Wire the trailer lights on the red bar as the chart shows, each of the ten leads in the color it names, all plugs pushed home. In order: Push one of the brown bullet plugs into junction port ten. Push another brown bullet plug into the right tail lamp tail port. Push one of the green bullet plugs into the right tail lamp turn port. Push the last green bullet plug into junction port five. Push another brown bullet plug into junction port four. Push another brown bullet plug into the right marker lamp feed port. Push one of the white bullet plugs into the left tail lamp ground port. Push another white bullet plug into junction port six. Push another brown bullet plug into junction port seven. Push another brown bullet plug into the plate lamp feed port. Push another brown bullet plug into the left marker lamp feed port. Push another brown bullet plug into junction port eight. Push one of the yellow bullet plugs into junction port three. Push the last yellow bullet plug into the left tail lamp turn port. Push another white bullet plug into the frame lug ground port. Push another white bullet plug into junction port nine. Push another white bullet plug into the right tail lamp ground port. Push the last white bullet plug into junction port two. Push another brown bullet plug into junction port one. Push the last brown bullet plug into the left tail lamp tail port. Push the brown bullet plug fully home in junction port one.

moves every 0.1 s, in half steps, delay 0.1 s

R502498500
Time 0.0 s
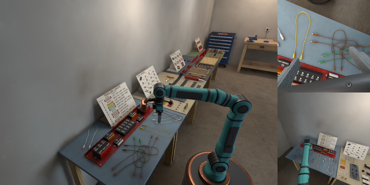C530 R534696492500600500505500400110

R502482500500502500500
R502460500500508502500
R502428498502516502500
R502400498502526504500
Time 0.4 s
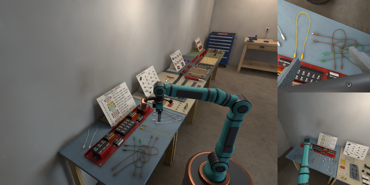C530 R534692492500600500502500400110

R498376502502536506500
R490360508502544508500
R470362521503550508500
R445374534503550508500
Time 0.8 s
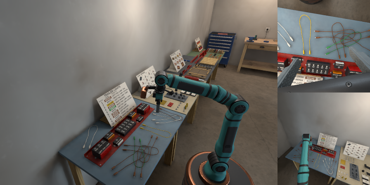C530 R533670493496600502479501402110

R425402546502546508500
R418428552502538506500
R425450549500528504500
R437464540502520504500
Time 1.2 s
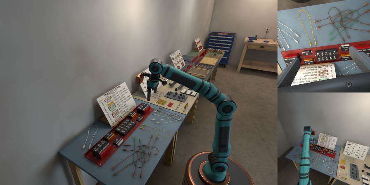C530 R520653501492600504454500411110

R458478528501512502500
R480488514501506502500
hold
hold
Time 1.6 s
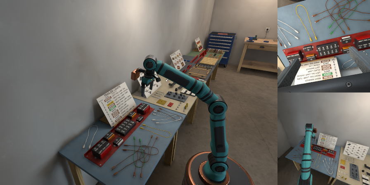C530 R513650505492600505447500415110

hold
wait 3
R503496498
hold
R503496498
